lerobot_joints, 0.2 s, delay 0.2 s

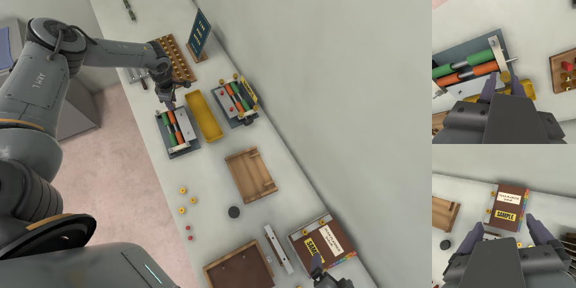R joints -34 -7 24 135 -43 -61 25, 331 -300 202, 57 0 -82, 0 -100 0, 94. L joints 75 57 -120 67 -46 8 -130, 453 526 92, 0 0 -100, 82 57 0, 34. Torso joints 595. Base. Head 42 69. Camera 202 37 902, 27 24 -93, 66 -75 0
{"right_j1.pos": -33.6, "right_j2.pos": -6.5, "right_j3.pos": 23.6, "right_j4.pos": 135.4, "right_j5.pos": -43.4, "right_j6.pos": -61.1, "right_j7.pos": 24.6, "right_grip.pos": 100, "left_j1.pos": 74.5, "left_j2.pos": 56.9, "left_j3.pos": -120.2, "left_j4.pos": 66.8, "left_j5.pos": -46.5, "left_j6.pos": 7.6, "left_j7.pos": -130.1, "left_grip.pos": 36, "t1.pos": 594.9, "forward.pos": 0.0, "left.pos": 0.0, "turn_left.pos": 0.0, "pan.pos": 41.5, "tilt.pos": 68.8}

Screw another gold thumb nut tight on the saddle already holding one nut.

{"right_j1.pos": -33.6, "right_j2.pos": -6.5, "right_j3.pos": 23.6, "right_j4.pos": 135.4, "right_j5.pos": -43.4, "right_j6.pos": -61.1, "right_j7.pos": 24.5, "right_grip.pos": 100, "left_j1.pos": 76.6, "left_j2.pos": 65.3, "left_j3.pos": -116.9, "left_j4.pos": 88.1, "left_j5.pos": -50.8, "left_j6.pos": -4.1, "left_j7.pos": -100.4, "left_grip.pos": 39, "t1.pos": 595.1, "forward.pos": 0.0, "left.pos": 0.1, "turn_left.pos": 0.0, "pan.pos": 41.5, "tilt.pos": 68.8}
